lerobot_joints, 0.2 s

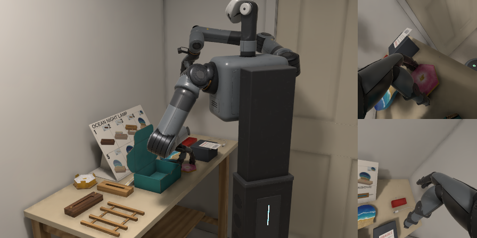R joints 100 34 -68 89 -112 88 -105, 531 100 433, 0 0 -100, 100 0 0, 96, tips 17 -13 122, 29 106 123, 6 107 125, -13 40 67. L joints -27 39 -25 125 39 -48 -33, 332 179 14, 5 1 -100, -55 83 -2, 90, tips 17 8 123, 28 -98 125, 6 -100 124, -13 -40 67. Torso joints 788. Base. Camera -1236 675 762, 92 -27 -29, -29 -96 -2
{"right_j1.pos": 99.9, "right_j2.pos": 34.2, "right_j3.pos": -68.2, "right_j4.pos": 88.5, "right_j5.pos": -111.8, "right_j6.pos": 88.4, "right_j7.pos": -105.4, "right_grip.pos": 100, "right_thumb_x.pos": 16.8, "right_thumb_y.pos": -13.0, "right_thumb_z.pos": 121.8, "right_index_x.pos": 29.1, "right_index_y.pos": 106.0, "right_index_z.pos": 123.5, "right_middle_x.pos": 5.6, "right_middle_y.pos": 107.0, "right_middle_z.pos": 124.6, "right_ring_x.pos": -13.1, "right_ring_y.pos": 40.4, "right_ring_z.pos": 67.2, "left_j1.pos": -26.9, "left_j2.pos": 39.1, "left_j3.pos": -25.1, "left_j4.pos": 125.4, "left_j5.pos": 38.7, "left_j6.pos": -47.5, "left_j7.pos": -33.5, "left_grip.pos": 94, "left_thumb_x.pos": 16.5, "left_thumb_y.pos": 7.6, "left_thumb_z.pos": 123.0, "left_index_x.pos": 28.3, "left_index_y.pos": -98.3, "left_index_z.pos": 125.0, "left_middle_x.pos": 5.6, "left_middle_y.pos": -99.8, "left_middle_z.pos": 124.2, "left_ring_x.pos": -13.1, "left_ring_y.pos": -40.3, "left_ring_z.pos": 66.6, "t1.pos": 787.8, "forward.pos": 0.0, "left.pos": 0.0, "turn_left.pos": 0.0}

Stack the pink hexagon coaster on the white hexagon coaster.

{"right_j1.pos": 99.9, "right_j2.pos": 34.1, "right_j3.pos": -68.2, "right_j4.pos": 88.3, "right_j5.pos": -111.8, "right_j6.pos": 88.4, "right_j7.pos": -105.5, "right_grip.pos": 100, "right_thumb_x.pos": 16.8, "right_thumb_y.pos": -12.7, "right_thumb_z.pos": 121.9, "right_index_x.pos": 29.1, "right_index_y.pos": 105.9, "right_index_z.pos": 123.5, "right_middle_x.pos": 5.6, "right_middle_y.pos": 107.0, "right_middle_z.pos": 124.6, "right_ring_x.pos": -13.5, "right_ring_y.pos": 39.6, "right_ring_z.pos": 67.7, "left_j1.pos": -26.8, "left_j2.pos": 39.1, "left_j3.pos": -25.3, "left_j4.pos": 124.9, "left_j5.pos": 38.9, "left_j6.pos": -47.4, "left_j7.pos": -33.7, "left_grip.pos": 75, "left_thumb_x.pos": 16.5, "left_thumb_y.pos": 5.6, "left_thumb_z.pos": 124.0, "left_index_x.pos": 28.3, "left_index_y.pos": -100.3, "left_index_z.pos": 125.0, "left_middle_x.pos": 5.6, "left_middle_y.pos": -93.8, "left_middle_z.pos": 125.2, "left_ring_x.pos": -13.1, "left_ring_y.pos": -40.3, "left_ring_z.pos": 66.7, "t1.pos": 787.6, "forward.pos": 0.1, "left.pos": 0.0, "turn_left.pos": 0.0}
